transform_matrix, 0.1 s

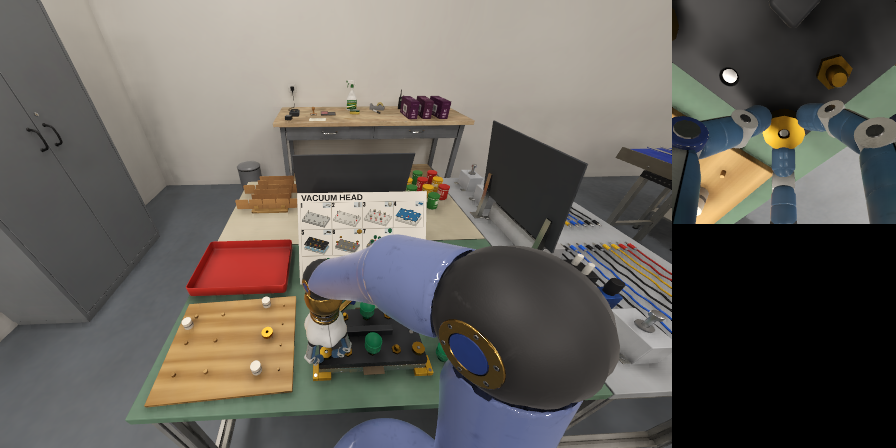R 346 153 63, 1 0 -100, -97 -24 -1, 23, tips 0 -19 146, 17 9 147, -18 10 146. Base. Head -3 36. Camera 27 146 664, 81 -4 -58, -5 -100 0
matrix: 0.236 -0.972 0.008 0.346 -0.972 -0.236 -0.004 0.153 0.006 -0.006 -1.000 0.063; gripper: 0.023; thumb: 0.000 -0.019 0.146; index: 0.017 0.009 0.147; middle: -0.018 0.010 0.146
base: 0.000 0.000 0.000
head: -0.050 0.624

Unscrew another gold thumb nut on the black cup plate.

matrix: 0.233 -0.972 0.009 0.346 -0.973 -0.233 -0.003 0.154 0.005 -0.008 -1.000 0.064; gripper: 0.008; thumb: 0.000 -0.006 0.140; index: 0.000 0.000 0.138; middle: -0.002 0.002 0.138
